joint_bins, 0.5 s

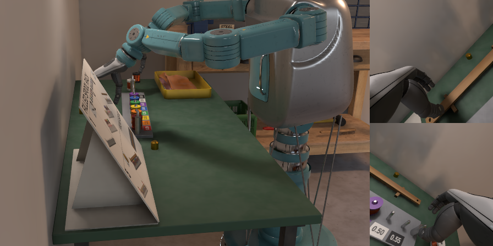R joints 89 55 -85 116 42 -78 77, 562 -255 116, 7 -1 -100, 97 -21 7, 49, tips 15 15 124, 22 79 125, 4 80 125. L joints 92 25 -86 78 51 -64 55, 671 109 106, 3 0 -100, -99 10 -3, 48, tips 15 -16 125, 22 -78 125, 4 -78 126. Torso joints 231. Base. Camera 691 1512 535, -18 -92 -34, -98 18 3

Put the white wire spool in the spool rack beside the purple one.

110 164 131 116 122 156 122 132 128 128 128 128 128 128 128 128 128 128 128 128 128 128 128 128 127 128 128 128 128 128 128 128 128 128 128 128 128 128
